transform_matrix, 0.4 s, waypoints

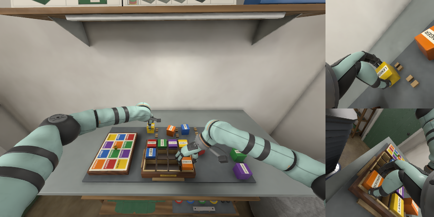R 427 -79 76, -1 1 -100, -5 100 1, 41, tips 13 9 105, 20 63 105, 6 63 105. L 668 114 60, 0 0 -100, -100 -1 0, 47, tips 13 -9 105, 20 -70 106, 5 -68 106. Base. Camera 159 5 538, 83 5 -56, 6 -100 -1
right matrix: -0.999 -0.048 -0.014 0.427 -0.048 0.999 0.011 -0.079 0.014 0.012 -1.000 0.076; gripper: 0.041; thumb: 0.013 0.009 0.105; index: 0.020 0.063 0.105; middle: 0.006 0.063 0.105
left matrix: 0.011 -1.000 0.002 0.668 -1.000 -0.011 -0.003 0.114 0.003 -0.002 -1.000 0.060; gripper: 0.047; thumb: 0.013 -0.009 0.105; index: 0.020 -0.070 0.106; middle: 0.005 -0.068 0.106
base: 0.000 0.000 0.000

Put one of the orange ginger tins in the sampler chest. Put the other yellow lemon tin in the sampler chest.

right matrix: -0.999 -0.048 -0.012 0.427 -0.048 0.999 0.011 -0.079 0.011 0.011 -1.000 0.066; gripper: 0.045; thumb: 0.013 0.006 0.105; index: 0.020 0.066 0.105; middle: 0.006 0.066 0.105
left matrix: 0.011 -1.000 0.003 0.668 -1.000 -0.011 -0.003 0.114 0.003 -0.003 -1.000 0.060; gripper: 0.042; index: 0.020 -0.062 0.106; middle: 0.005 -0.066 0.106
